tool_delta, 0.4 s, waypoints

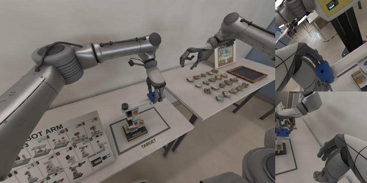R 306 283 556, -23 96 -14, -93 -18 31, 38, tips 14 23 134, 25 78 135, 7 77 136, -11 43 72. L 84 362 376, 5 100 -2, -44 4 90, 50, tips 13 -17 134, 26 -83 135, 7 -84 135, -11 -46 60. Base. Camera 634, 0 66 75, 100 0 0

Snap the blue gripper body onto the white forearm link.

R500500500500499500499t500499500m500501500r500500499 L501500506500500500485t500470493i498515497m499515496r500500500 B501499500
